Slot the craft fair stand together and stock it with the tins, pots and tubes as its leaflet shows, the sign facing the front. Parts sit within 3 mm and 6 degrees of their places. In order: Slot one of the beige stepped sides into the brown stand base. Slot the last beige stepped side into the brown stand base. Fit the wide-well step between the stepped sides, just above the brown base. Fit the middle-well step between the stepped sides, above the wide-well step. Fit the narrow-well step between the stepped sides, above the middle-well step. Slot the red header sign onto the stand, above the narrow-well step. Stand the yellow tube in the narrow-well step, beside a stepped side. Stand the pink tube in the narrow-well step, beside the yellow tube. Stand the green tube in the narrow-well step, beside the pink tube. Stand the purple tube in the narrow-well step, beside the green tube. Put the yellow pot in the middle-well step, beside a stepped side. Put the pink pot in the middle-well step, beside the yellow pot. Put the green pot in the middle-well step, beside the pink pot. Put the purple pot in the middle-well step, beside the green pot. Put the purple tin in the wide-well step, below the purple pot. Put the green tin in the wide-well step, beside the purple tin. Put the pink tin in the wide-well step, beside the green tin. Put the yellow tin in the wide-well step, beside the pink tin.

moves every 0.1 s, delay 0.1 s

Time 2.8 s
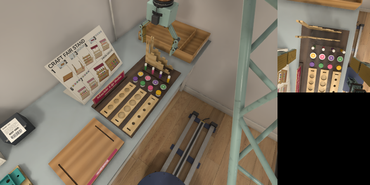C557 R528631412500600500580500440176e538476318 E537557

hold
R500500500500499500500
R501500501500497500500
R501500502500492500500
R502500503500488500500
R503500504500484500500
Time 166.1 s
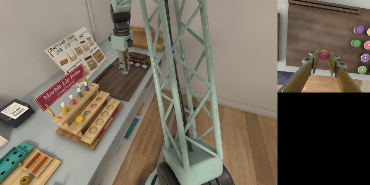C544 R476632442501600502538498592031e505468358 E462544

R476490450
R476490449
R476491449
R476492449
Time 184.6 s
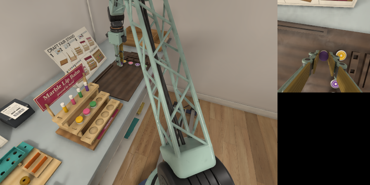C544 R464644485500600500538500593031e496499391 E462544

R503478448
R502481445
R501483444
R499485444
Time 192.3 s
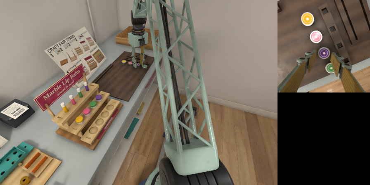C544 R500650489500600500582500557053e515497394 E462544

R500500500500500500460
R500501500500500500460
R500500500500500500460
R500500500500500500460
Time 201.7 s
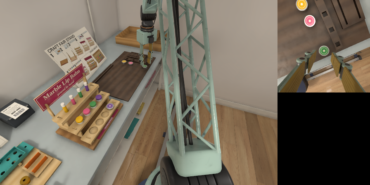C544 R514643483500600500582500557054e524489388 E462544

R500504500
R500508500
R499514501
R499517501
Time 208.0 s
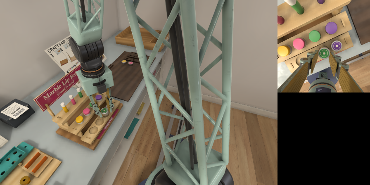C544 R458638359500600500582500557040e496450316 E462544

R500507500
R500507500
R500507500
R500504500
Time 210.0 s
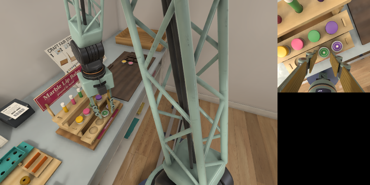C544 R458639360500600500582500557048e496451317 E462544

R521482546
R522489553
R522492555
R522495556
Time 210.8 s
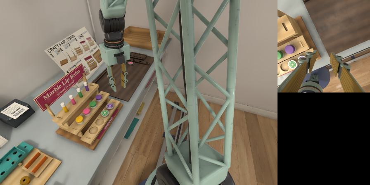C544 R474628400499600498582502557048e507454332 E462544

R515500559
R514501559503500499500
R512502559
R511503559
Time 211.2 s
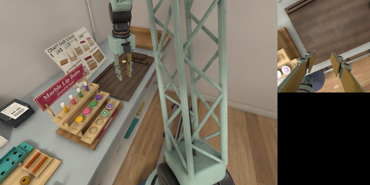C544 R480628424499600498582502557052e508460347 E462544

R510504560
R509505560502500499503
R507506560
R505508560
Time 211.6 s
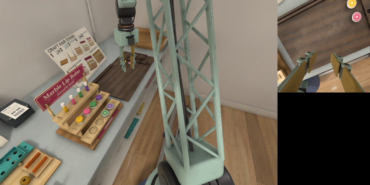C544 R484628448500600498582502557052e509469362 E462544

R505509560
R504511560
R502513559
R501516557
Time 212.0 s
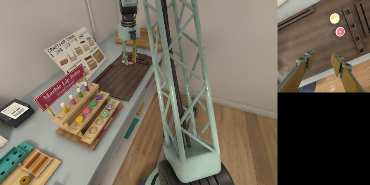C544 R485631472500600497582502557055e509482378 E462544

R500520552
R500522539
R499520523
R499514509
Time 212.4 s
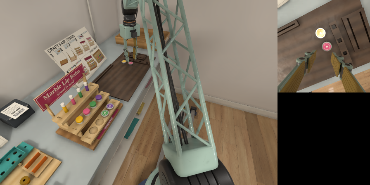C544 R486638492500600497582501557055e508498393 E462544

R499507503
hold
hold
hold
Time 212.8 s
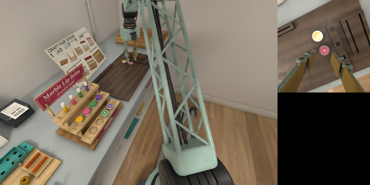C544 R486642495500600499582500557055e508500395 E462544

R500504501
R500509501
R500515501
R500518501
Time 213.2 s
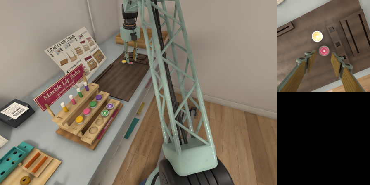C544 R486644495500600500582500557055e508500395 E462544

R500516501
R500511500
hold
hold
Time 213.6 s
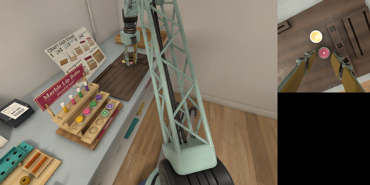C544 R486650495500600499582500557055e507503398 E462544

hold
R500500500500500500460
R500500500500500500460
R500500500500500500460
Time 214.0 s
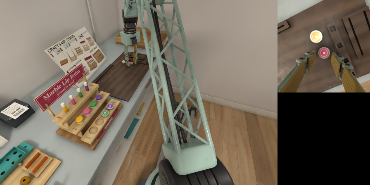C544 R486650495500600500582500557052e507503397 E462544

R500500500500500500460
R500500500500500500490
R500500500500500500490
R500500500500500500490
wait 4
R500494500
R500486497
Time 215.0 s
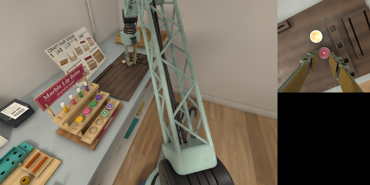C544 R486650495500600500582500557040e507503397 E462544

R499478483
R499475467
R499477453
R498480447
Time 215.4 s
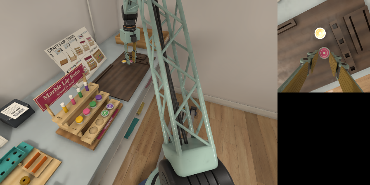C544 R485643489500600501582500557040e508495391 E462544

R497485443
R496487442
R495490442
R494492441
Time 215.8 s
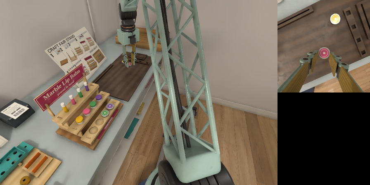C544 R484636466500600502582499557040e508479374 E462544

R494493442
R493493442
R491494442
R490495442
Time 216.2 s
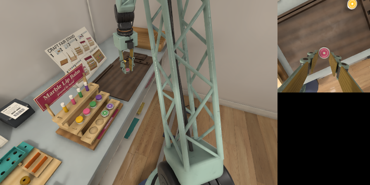C544 R482633442500600502582499557040e508467358 E462544

R489496441
R488496442
R487497442
R486498443
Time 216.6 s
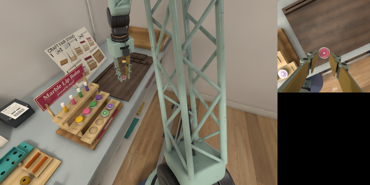C544 R477631418500600502582498557040e506458343 E462544

R485499443
R484499443
R482500443
R481501444
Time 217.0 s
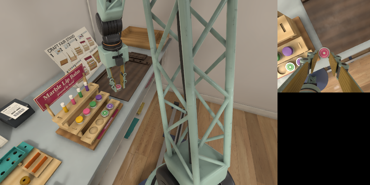C544 R471630395501600502582498557040e505452329 E462544

R480502444
R480503445
R478505445
R477507446
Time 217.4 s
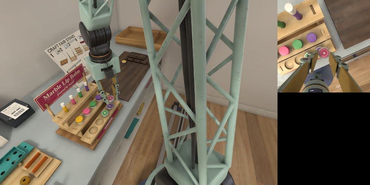C544 R463631372501600502582498557040e502449316 E462544

R478510450
R481513457
R486514470
R492512484
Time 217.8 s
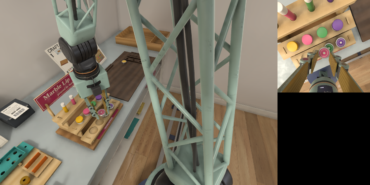C544 R455634351502600503582497557040e497448308 E462544

R497508494
hold
hold
hold
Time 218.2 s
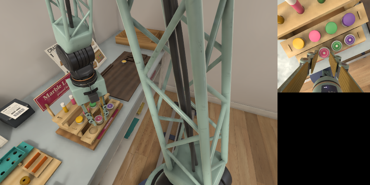C544 R453638347500600500582500557040e494449309 E462544

R499504500
R499507500
R500508500
R500507500
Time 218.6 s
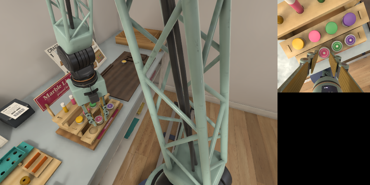C544 R453639347500600500582500557040e493450310 E462544

R500507500
R500507500
R500504500
hold
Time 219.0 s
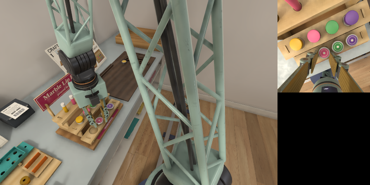C544 R453642347500600500582500557040e490451313 E462544

hold
R500501500500501500510
R500501500500501500508
hold
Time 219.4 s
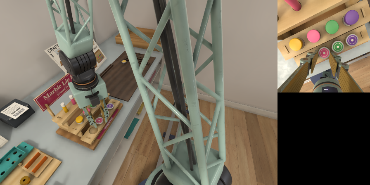C544 R453642347500600500582500557040e490451313 E462544

hold
R500499500
R500494500
R500486502
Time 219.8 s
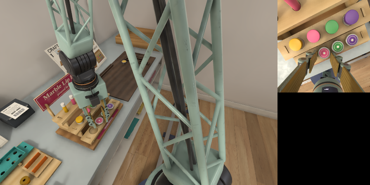C544 R453642347500600500583500556048e490451313 E462544

R503475510
R507469520
R512472533500500500500
R515479545
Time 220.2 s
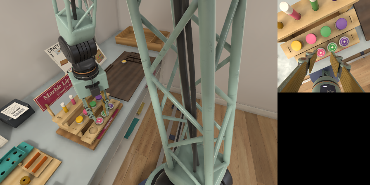C544 R454632352499600500582501557048e498448308 E462544

R517486553
R517490555
R516494556
R515497556
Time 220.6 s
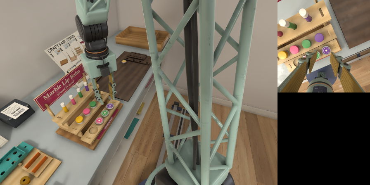C544 R461626373498600498582502557048e504448314 E462544

R514499557
R513499557502500498503
R512500557
R511502557
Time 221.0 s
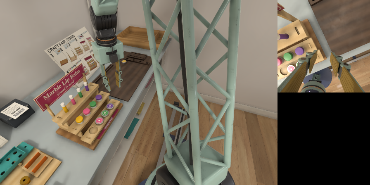C544 R466625397499600498582502557049e505452327 E462544

R509503557503500499500
R508504558
R508504558
R507505558
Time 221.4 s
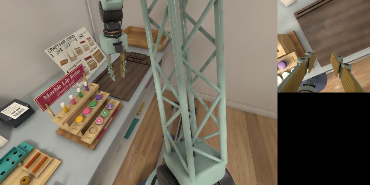C544 R470625420499600498582502557051e504458341 E462544

R506506558502500499503
R505507558
R504508558
R503508558503500500500
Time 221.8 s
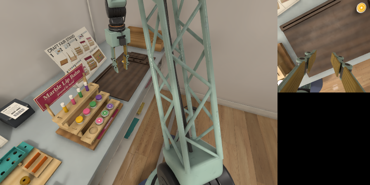C544 R472627443500600497582501557054e503467357 E462544

R502509558
R502510558
R501511558
R499512557
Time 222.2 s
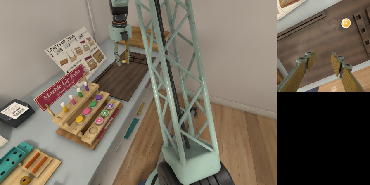C544 R473630467500600498582501557054e503479373 E462544

R498514557
R498515556
R498518552
R497519545
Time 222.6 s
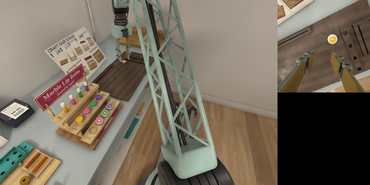C544 R472635489500600497582501557054e501495389 E462544

R498518531
R499515517
R500508506
hold
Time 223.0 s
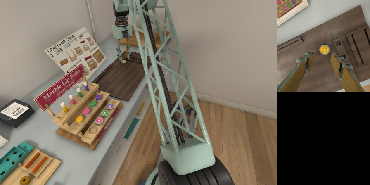C544 R471642501500600498582501557054e500507399 E462544

R500501500
hold
hold
hold
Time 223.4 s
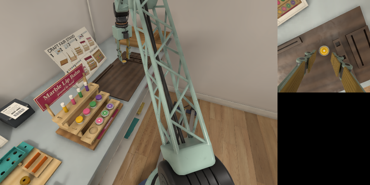C544 R471642501500600500582500557054e500507398 E462544

R500504500
R500509500
R500515501
R500517501
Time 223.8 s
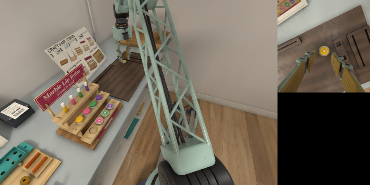C544 R471644501500600500582500557054e500507399 E462544

R500515500
R500511500
R500505500
hold
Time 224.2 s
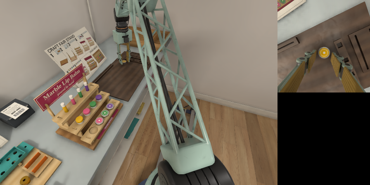C544 R471650501500600500582500557054e499510401 E462544

hold
R500499500500500500460
R500500500500500500460
R500500500500500500460
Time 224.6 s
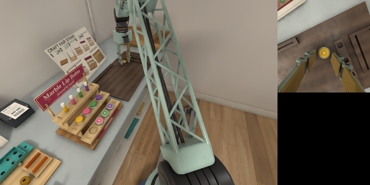C544 R471650501500600500582500557051e499510401 E462544

R500500500500500500460
R500500500500500500490
R500500500500500500490
R500500500500500500490
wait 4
R500494499
R500487496
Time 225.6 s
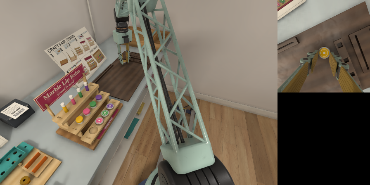C544 R471650501500600500582500557040e499510401 E462544

R500480482
R501478467
R501477454
R501479448
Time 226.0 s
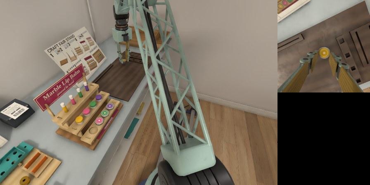C544 R471644494500600501582500557040e500501394 E462544

R500483445
R500484444
R499486444
R499487443
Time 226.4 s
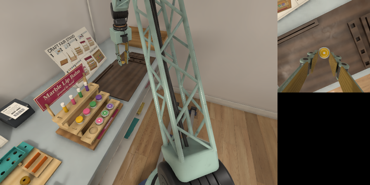C544 R472636472500600503582499557040e501483378 E462544

R498488443
R497488444
R496489443
R495490443
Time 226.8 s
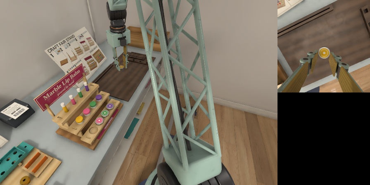C544 R471631449500600503582499557040e502470362 E462544

R494491443
R494491443
R493492443
R492493444
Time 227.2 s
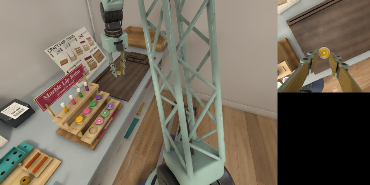C544 R469627425500600502582499557040e503460345 E462544

R491494444
R491494443
R489495443
R488496444
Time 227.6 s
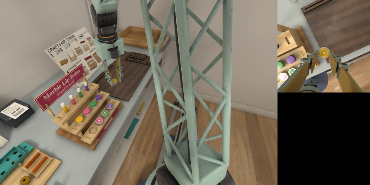C544 R466624402500600502582499557040e504453329 E462544

R488497444
R487498444
R486500443
R485501444
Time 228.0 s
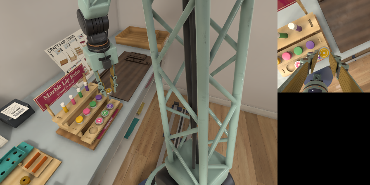C544 R461623379501600503582498557040e504448315 E462544

R484503445
R484506445
R483511446
R483515448
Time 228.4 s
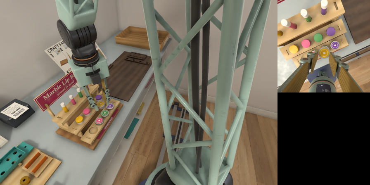C544 R455624356501600503582498557040e504445303 E462544

R484522455
R487527464
R492525479
R496519491
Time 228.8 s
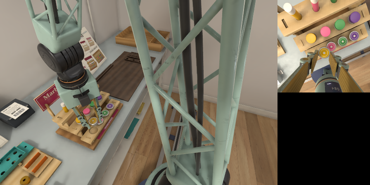C544 R449633337501600503582498557040e496446300 E462544

R499510499
hold
hold
hold
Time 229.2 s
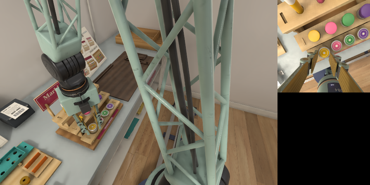C544 R448638335500600500582500557040e492448303 E462544

hold
hold
R500504499
R500507499
